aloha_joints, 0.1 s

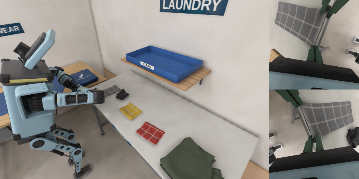R joints 95 19 -113 125 -153 79 33, 380 -9 35, 54 21 -82, 84 -13 52, 11. L joints 71 43 -90 136 18 -80 10, 372 106 36, 53 -21 -82, -85 -15 -51, 2. Torso joints 463. Base. Camera 138 -1071 860, 48 65 -59, 78 -62 -6
[1.237, 0.755, -1.576, 2.370, 0.318, -1.401, 0.169, 0.02, 1.657, 0.337, -1.967, 2.184, -2.677, 1.387, 0.585, 0.10, 0.463, 0.000, 0.000, 0.000]

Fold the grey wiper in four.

[1.306, 0.753, -1.550, 2.395, 0.471, -1.422, 0.145, 0.00, 1.702, 0.366, -1.922, 2.212, -2.559, 1.352, 0.535, 0.05, 0.463, 0.000, 0.000, 0.000]
